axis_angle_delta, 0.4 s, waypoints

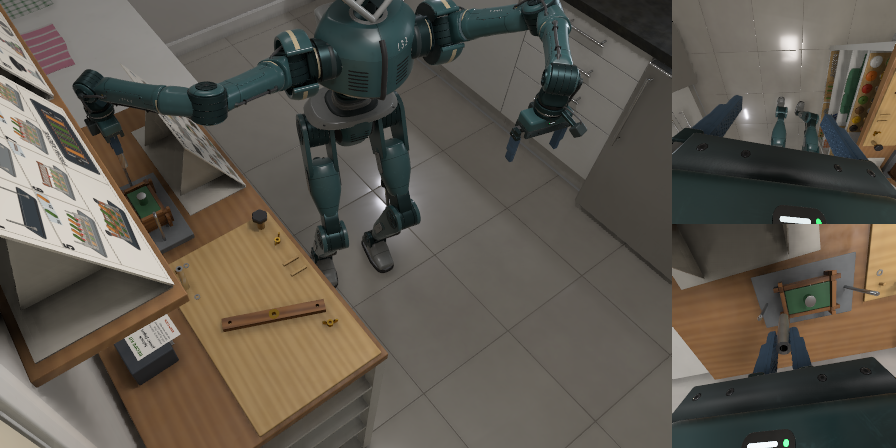R 45 -721 249, 1 0 -100, 97 25 1, 17. L 540 209 391, 0 0 -100, 0 -100 0, 110. Base. Camera 1265 -565 1403, -55 21 -81, 35 94 1

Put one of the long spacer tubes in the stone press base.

right position: -4.8 -0.9 -1.1; rotation: -0.55 0.76 -0.33 0.4; gripper: 0.0
left position: 0.0 0.0 0.0
base: 0.0 0.0 0.0
